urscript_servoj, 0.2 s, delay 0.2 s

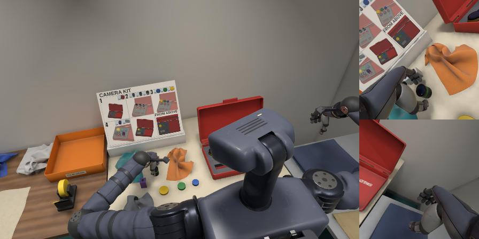R joints 88 102 -75 113 -98 67 -158, 426 -517 224, 0 0 -100, 99 -16 0, 60, tips 15 10 124, 21 84 125, 4 84 125, -13 85 122, -27 86 109. L joints 44 63 -55 116 49 -61 37, 519 259 46, 0 0 -100, -97 25 0, 50, tips 16 -14 124, 24 -80 126, 6 -79 125, -10 -40 66, -22 -40 59. Torso joints 645. Base. Camera -234 217 977, 76 -11 -64, -20 -98 -7
servoj([1.5363, 1.7849, -1.3071, 1.9648, -1.7069, 1.1750, -2.7634]) # right
rq_move(97) # right
set_thumb([0.015, 0.010, 0.124]) # right
set_index([0.021, 0.084, 0.125]) # right
set_middle([0.004, 0.084, 0.125]) # right
set_ring([-0.013, 0.085, 0.122]) # right
set_little([-0.027, 0.086, 0.109]) # right
servoj([0.7756, 1.0970, -0.9560, 2.0200, 0.8523, -1.0665, 0.6414]) # left
rq_move(122) # left
set_thumb([0.016, -0.014, 0.124]) # left
set_index([0.024, -0.080, 0.126]) # left
set_middle([0.006, -0.079, 0.125]) # left
set_ring([-0.010, -0.040, 0.066]) # left
set_little([-0.022, -0.040, 0.059]) # left
set_torso([0.645])
set_base([0.000, 0.000, 0.0000])

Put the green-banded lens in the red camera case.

rq_move(96) # right
servoj([0.7657, 1.0949, -0.9592, 2.0147, 0.8405, -1.0539, 0.6436]) # left
rq_move(123) # left
set_base([0.000, 0.000, -0.0002])
